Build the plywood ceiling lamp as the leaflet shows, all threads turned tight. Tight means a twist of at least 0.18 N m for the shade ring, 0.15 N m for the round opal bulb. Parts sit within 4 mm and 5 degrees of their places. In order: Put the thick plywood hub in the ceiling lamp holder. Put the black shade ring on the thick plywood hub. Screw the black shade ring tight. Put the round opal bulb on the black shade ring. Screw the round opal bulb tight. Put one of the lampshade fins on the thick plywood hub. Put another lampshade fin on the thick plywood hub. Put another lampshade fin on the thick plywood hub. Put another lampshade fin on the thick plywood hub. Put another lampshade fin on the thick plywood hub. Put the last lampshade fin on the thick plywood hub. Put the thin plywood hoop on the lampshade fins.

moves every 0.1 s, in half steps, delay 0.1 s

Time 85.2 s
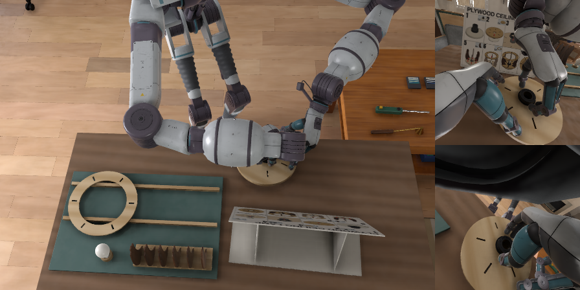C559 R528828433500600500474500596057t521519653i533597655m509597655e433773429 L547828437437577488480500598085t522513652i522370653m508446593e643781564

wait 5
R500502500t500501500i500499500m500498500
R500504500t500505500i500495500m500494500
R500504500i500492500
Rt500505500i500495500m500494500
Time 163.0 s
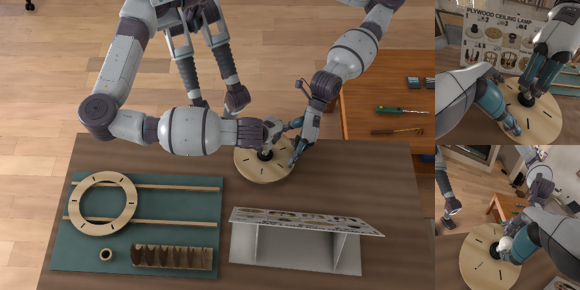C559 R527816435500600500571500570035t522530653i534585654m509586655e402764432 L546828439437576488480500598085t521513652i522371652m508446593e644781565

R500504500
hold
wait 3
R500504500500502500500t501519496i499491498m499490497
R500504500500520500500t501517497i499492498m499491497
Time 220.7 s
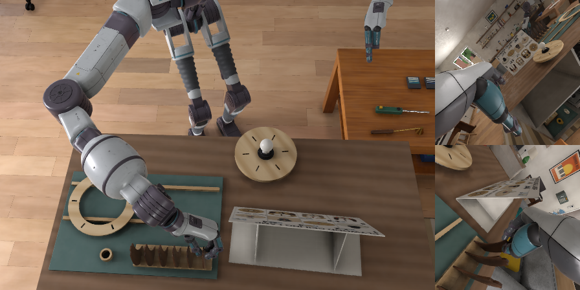C559 R474810342499594467600501500003t521547654i534571655m509570655e376758441 L624789514509593464530532590083t521514652i522375654m508446593e619743669

Rt500501499i500499499m500497499
Rt501507497i499498498m500498498
Rt501513495i499495498m500496497
Rt502517495i498493498m500494497
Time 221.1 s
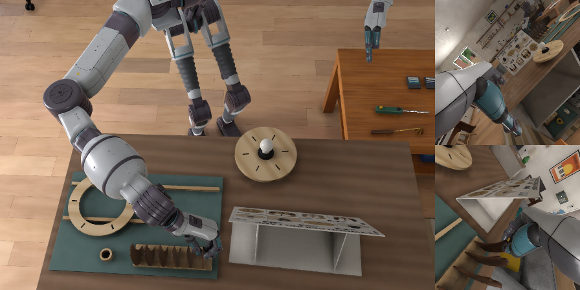C559 R474810342499594467600501500000t521549653i534570654m509568654e376758441 L624789514509593464530532590083t521514652i522375654m508446593e619743669

R502500499t502515495
Rm499493497
Rt501514495i499492497
hold
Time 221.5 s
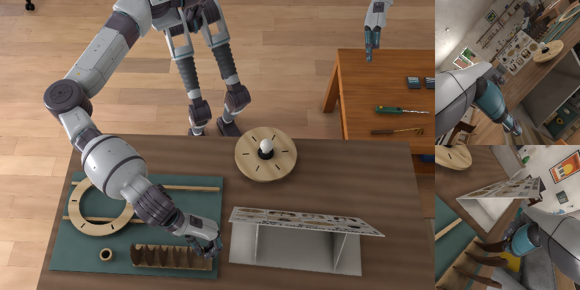C559 R474810342499594467600501500000t522550653i533570655m509568655e376758441 L624789514509593464530532590083t521514652i522375654m508446593e619743669

hold
hold
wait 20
R500496500
R500478500
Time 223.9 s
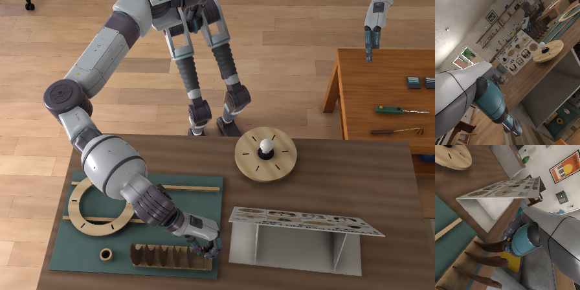C559 R474810342499594467600501500000t521550653i534569654m509568655e376758441 L624789514509593464530532590083t521514652i522375654m508446593e619743669

R501456502500504500500
R500434506502516501500
R500424513504530501500
R499422525504536501500e480454510
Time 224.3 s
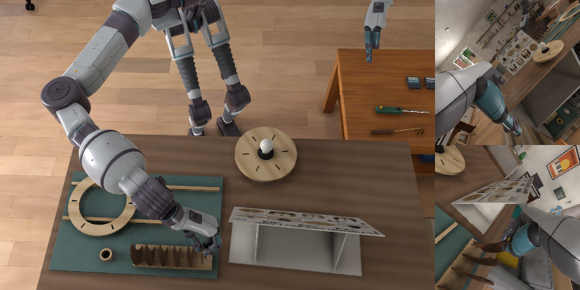C559 R474798343495595468599502488000t521550653i534569654m509568655e375753441 L624789514509593464530532590083t521514652i522375654m508446593e619743669

R497430539507538502500e477452513
R499436551507538502500
R501446558505536503500
R503454566506536505500
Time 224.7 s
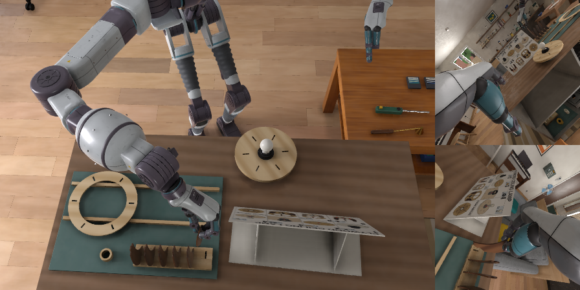C559 R474784354485596475592504461000t521550653i534569654m509568655e370744445 L624789514509593464530532590083t521514652i522375654m508446593e619743669

R505460572506538505500
R509464572503538503500
R512468574501536504500e495476504
R513472576501536504500e504472501
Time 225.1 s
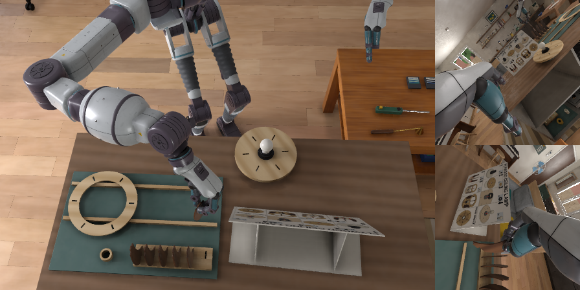C559 R475777368478596482580507440000t521550653i534569654m509568655e368741446 L624789514509593464530532590083t521514652i522375654m508446593e619743669

R515474577499538504500e510474497
R518476578500538506500e517472493
R519476578500538506500
R523478577500538506500
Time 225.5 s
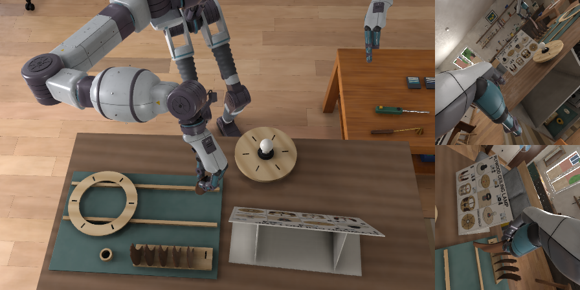C559 R478771385471595488560508420000t521550653i534569654m509568655e369735446 L624789514509593464530532590083t521514652i522375654m508446593e619743669

R525478576499536504500
R525480576499536504500
R527482575498538507500
R530482577498538507500e568452477
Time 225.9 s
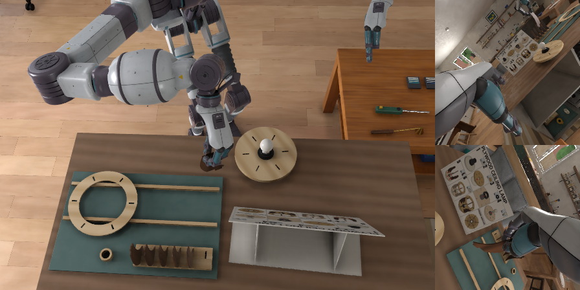C559 R482767401467594495535507407000t521550653i534569654m509568655e377730443 L624789514509593464530532590083t521514652i522375654m508446593e619743669

R533484576500536506500e566434484
R534484577500536508500e570416491
R534488577499536509500e581406498
R535488575498538507500e585404505
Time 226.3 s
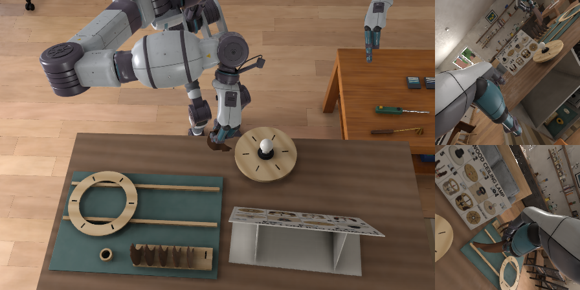C559 R490763420462593503505506400000t521550653i534569654m509568655e394712439 L624789514509593464530532590083t521514652i522375654m508446593e619743669

R537490574498538507500e587404511
R539494574500536506500e594404520
R543498573500536506500e598406527
R545504572497538505500e600418528
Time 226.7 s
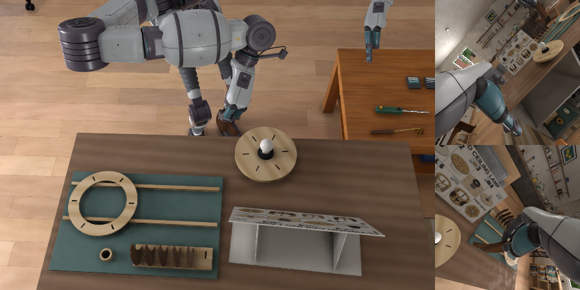C559 R496762434461592511481503402000t521550653i534569654m509568655e408697442 L624789514509593464530532590083t521514652i522375654m508446593e619743669

R544510570495538506500e600430528
R545522566495536504500e600442528
R543534560494536502500e596466519
R538550549496538501500e585494505
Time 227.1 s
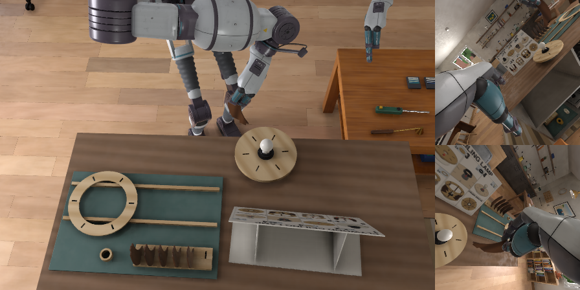C559 R507766450463591517452497413000t521550653i534569654m509568655e434680449 L624789514509593464530532590083t521514652i522375654m508446593e619743669

R533562538496538499500e576514496
R525570526493536498500
R518574518493536498500
R510574512494534495500
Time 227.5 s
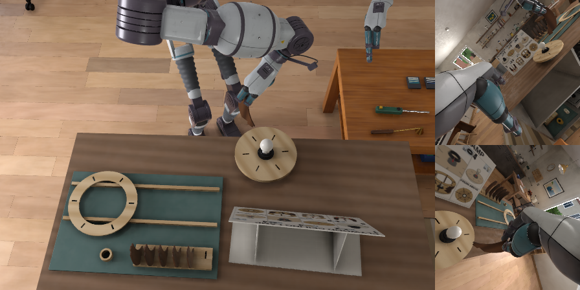C559 R512779457468592522432494427000t521550653i534569654m509568655e445683448 L624789514509593464530532590083t521514652i522375654m508446593e619743669

R506568506496530495500
R502552501497524497500 L498500501
R500536500499518498500
R500520500
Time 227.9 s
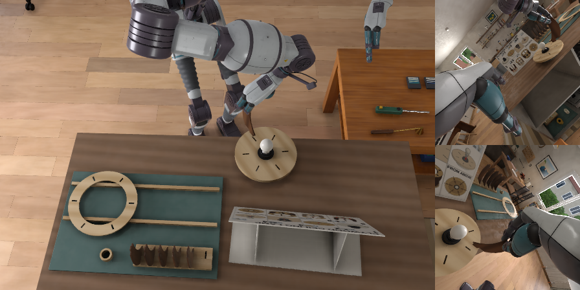C559 R514792458475594525418493443000t521550653i534569654m509568655e451690444 L624789514509593464530532590083t521514652i522375654m508446593e619743669

R500506500500502500500
hold
hold
hold
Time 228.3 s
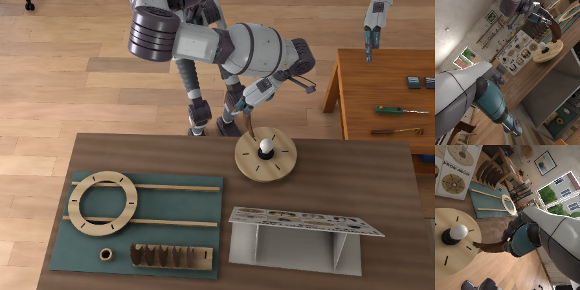C559 R513793458476594525417493445000t521550653i534569654m509568655e452692443 L624789514509593464530532590083t521514652i522375654m508446593e619743669

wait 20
Rt502513495m499492496
hold
hold
hold
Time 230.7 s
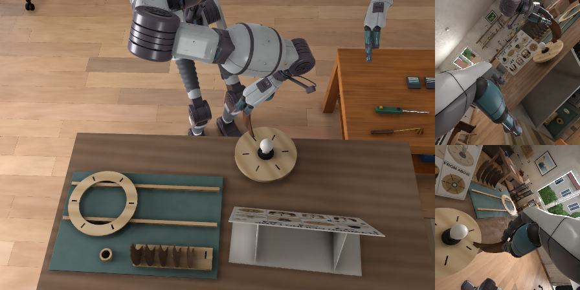C559 R514793458476594525417494445000t521549653i534569654m508568654e452692443 L624789514509593464530532590083t521514652i522375654m508446593e619743669

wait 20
R506508498499498498500
R510518497501496498500
R511520497501496498500
R510518497501498498500
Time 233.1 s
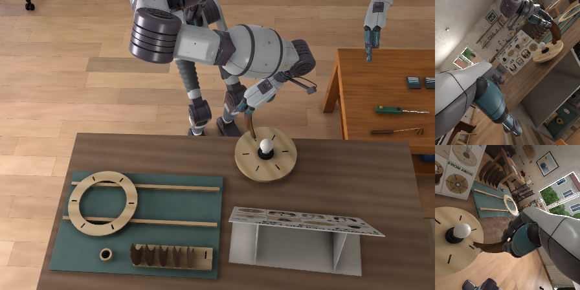C559 R515796457477594525418495443000t521549653i534569654m508568654e453694442 L624789514509593464530532590083t521514652i522375654m508446593e619743669

R506512498
R500508500499498498500
R498504501
R496504501
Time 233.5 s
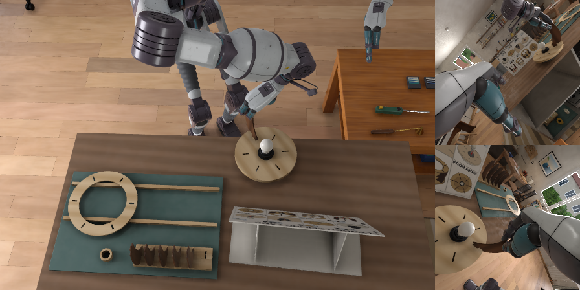C559 R516798457477594525418496442000t521549653i534569654m508568654e454695442 L624789514509593464530532590083t521514652i522375654m508446593e619743669

R498506501
R498506501
R498506501
R498506501
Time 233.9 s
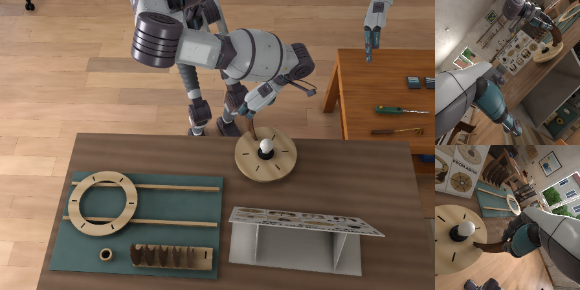C559 R515799457478594525418496442000t521549653i534569654m508568654e453695442 L624789514509593464530532590083t521514652i522375654m508446593e619743669

R500504500
hold
hold
Rm500494497
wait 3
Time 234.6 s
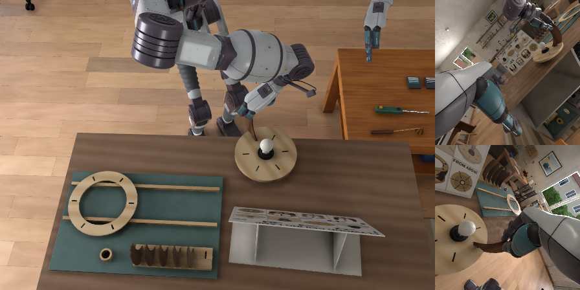C559 R515800457478594525418496442000t521549653i534569654m509568654e454696441 L624789514509593464530532590083t521514652i522375654m508446593e619743669

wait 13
R500506500
R500512500
R500514500
R500512500t501510497i499494498m500495498e506502500
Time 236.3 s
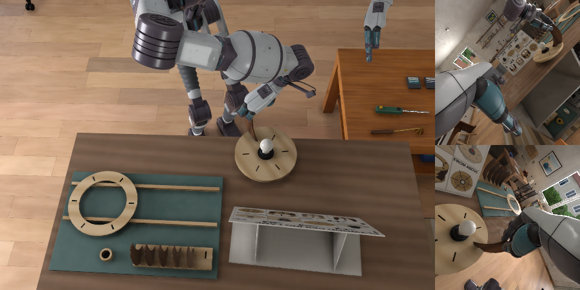C559 R515802457478594525418496442000t521549653i534569654m509568654e454697441 L624789514509593464530532590083t521514652i522375654m508446593e619743669

Rt500503499i500498499m500498499e505498503
R500502500t500499500i500501500m500501500
hold
Ri500501500m500501500
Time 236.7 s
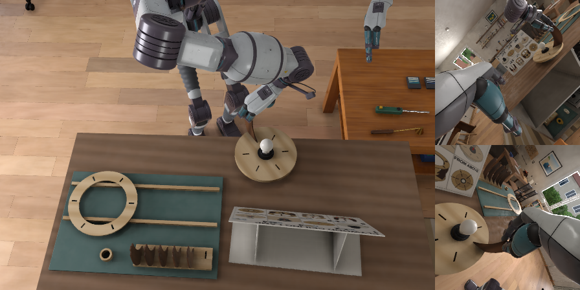C559 R515803457478594525418496442002t521547653i534570654m509569654e455697441 L624789515509593464530532590083t521514652i522375654m508446593e619743669

Rt500499500i500501500m500501500
Rt500497500i500503500m500503500
Rt500493500i500506500m500506500
hold
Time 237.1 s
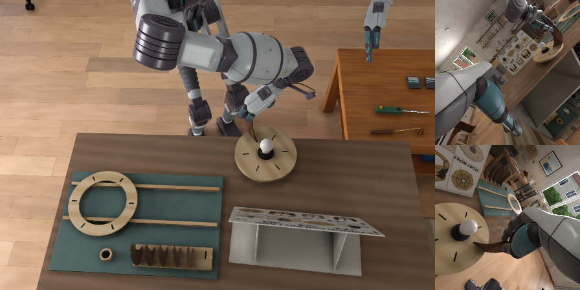C559 R515803457478594525418496442004t521546653i534571654m509571654e455697441 L624789514509593464530532590083t521514652i522375654m508446593e619743669

Ri500502500
hold
hold
hold
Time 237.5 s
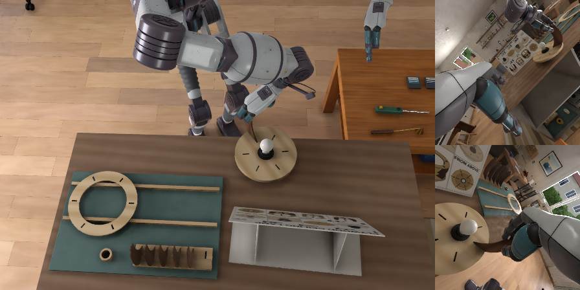C559 R515803457478594525418496442015t521540653i534576654m509576655e455697441 L624789514509593464530532590083t521514652i522375654m508446593e619743669

hold
hold
hold
hold
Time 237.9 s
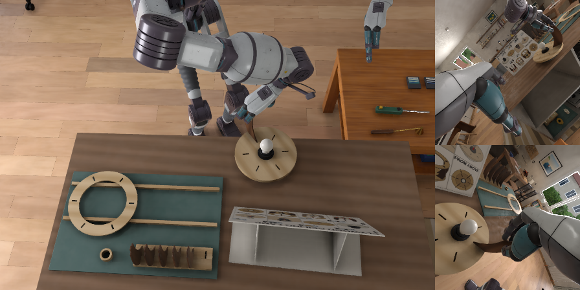C559 R515803457478594525418496442015t521540653i534575654m509576655e455697441 L624789514509593464530532590083t521514652i522375654m508446593e619743669

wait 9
R500478500
R499456498
R497442497500492500500
R493440492500484500500
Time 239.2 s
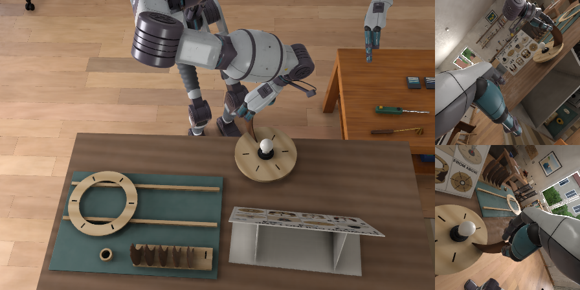C559 R515798457478594525418496442015t521540653i534575654m509576655e453695442 L624789514509593464530532590083t521514652i522375654m508446593e619743669

R486450473502474501500
R476464455502466501500
R471480446502464499500i500501500e446488500
R470488442500464500500e446492500
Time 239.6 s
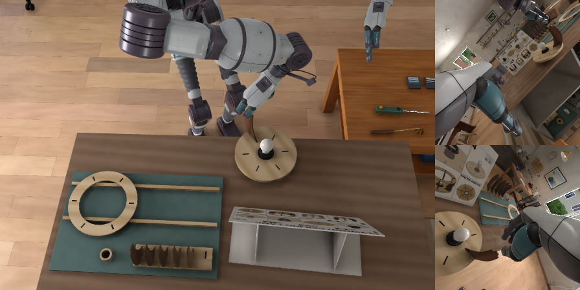C559 R512788452473594522430497428015t521540653i534575654m509576655e445690443 L624789515509593464530532590083t521514652i522375654m508446593e619743669

R470492442500462500500e439498498
R470498442502462499500e434504497
R469498440502462499500e432504498
R469500438499462498500e429508499
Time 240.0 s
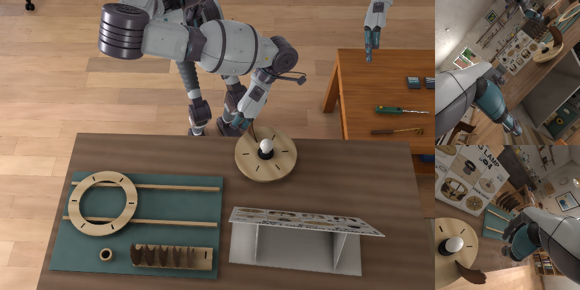C559 R505786439468594515453498412015t521540653i534576654m509576655e432689443 L624789514509593464530532590083t521514652i522375654m508446593e619743669

R469502440499464498500e429510501
R470504442500464500500e427518499
R471502440499462498500e416540492
R471502440501462498500e409554490
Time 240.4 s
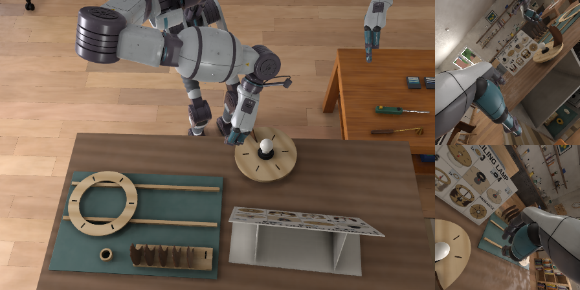C559 R498786424465593506482499402015t521540653i534576654m509576655e413694442 L624789514509593464530532590083t521514652i522375654m508446593e619743669

R469504438501462498500e407566491
R471506438501462498500e411562498
R471506440499462498500e416554505
R471504440499462498500e417558509
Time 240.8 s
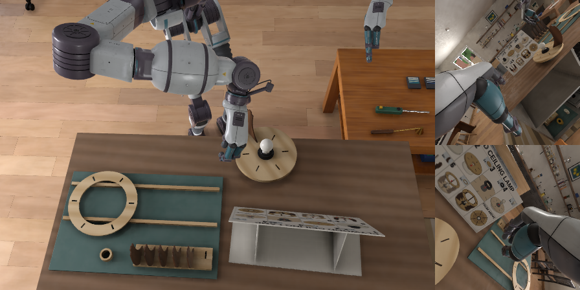C559 R492787410465594497510501401015t521540653i534576654m509576655e394706442 L624789514509593464530532590083t521514652i522375654m508446593e619743669

R471504440501462498500e418558512
R471506438501464498500e428544518
R471506438499464498500e436532522
R471504438499462498500e439526525
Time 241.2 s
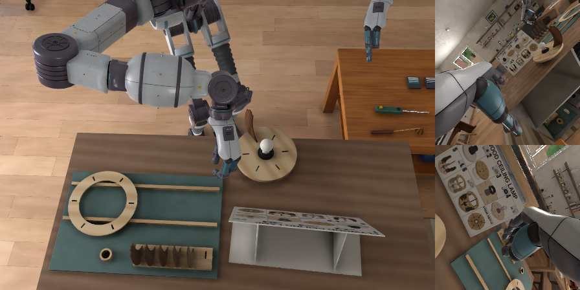C559 R487787399467594490534502406015t521540653i534576654m509576655e382714444 L624789514509593464530532590083t521514652i522375654m508446593e619743669

R471504440501462498500e442528524
R473504439501462498500
R473506437501462498500
R470508436502462499500
